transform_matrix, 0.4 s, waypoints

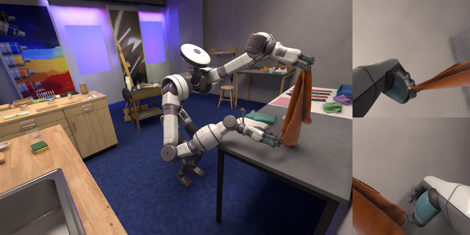R 821 -92 902, 68 67 -28, 71 -71 1, 29, tips 21 34 153, 30 83 155, 6 84 155. L 861 -10 1270, 51 76 -40, -83 56 0, 0, tips 23 -47 153, 32 -64 155, 5 -57 153. Base. Camera 1070 -965 1407, -72 56 -41, 64 76 -8
right matrix: 0.192 0.706 0.682 0.821 0.210 -0.709 0.674 -0.092 0.959 0.014 -0.284 0.902; gripper: 0.029; thumb: 0.021 0.034 0.153; index: 0.030 0.083 0.155; middle: 0.006 0.084 0.155
left matrix: -0.227 -0.827 0.514 0.861 -0.334 0.562 0.756 -0.010 -0.915 0.000 -0.404 1.270; gripper: 0.000; thumb: 0.023 -0.047 0.153; index: 0.032 -0.064 0.155; middle: 0.005 -0.057 0.153
base: 0.000 0.000 0.000

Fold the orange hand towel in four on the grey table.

right matrix: 0.197 0.706 0.681 0.826 0.217 -0.708 0.672 -0.088 0.956 0.016 -0.293 0.897; gripper: 0.030; thumb: 0.021 0.033 0.153; middle: 0.006 0.083 0.154
left matrix: -0.231 -0.828 0.511 0.869 -0.338 0.561 0.756 -0.003 -0.913 0.002 -0.409 1.265; thumb: 0.025 -0.076 0.141; index: 0.029 -0.044 0.146; middle: 0.007 -0.051 0.149
